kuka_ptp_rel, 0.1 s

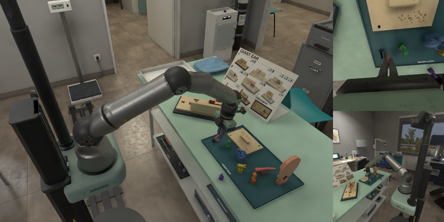R joints 18 56 22 77 -22 61 10, 627 -49 65, -17 0 -99, -1 -100 0, 5. Torso joints 571. Base. Camera 48 -720 920, 31 71 -63, 91 -42 -2

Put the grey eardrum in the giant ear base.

PTP_REL {A1 -0.03, A2 -0.64, A3 0.05, A4 -0.04, A5 0.40, A6 0.60, A7 0.33}
GRIP(0.0)
